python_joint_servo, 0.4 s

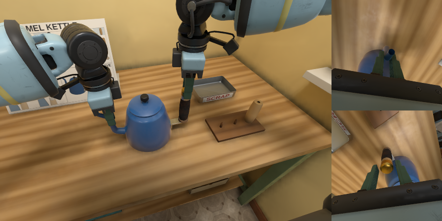R joints 153 31 -116 92 -64 81 160, 545 -168 963, 0 0 -100, -96 29 0, 40. L joints 129 18 -91 86 96 -92 -19, 545 57 900, -1 0 -100, 100 7 -1, 14. Torso joints 329. Camera 218 -20 1231, 68 -18 -71, -25 -97 0
right.servo_j([2.677, 0.535, -2.019, 1.611, -1.114, 1.415, 2.797])
right.gripper.move(0.040)
left.servo_j([2.248, 0.321, -1.589, 1.494, 1.681, -1.600, -0.332])
left.gripper.move(0.014)
torso.move(0.329)

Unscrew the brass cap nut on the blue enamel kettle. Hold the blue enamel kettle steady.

right.servo_j([2.677, 0.536, -2.019, 1.612, -1.115, 1.415, 2.800])
right.gripper.move(0.003)
left.servo_j([2.249, 0.321, -1.590, 1.495, 1.681, -1.601, -0.333])
left.gripper.move(0.009)
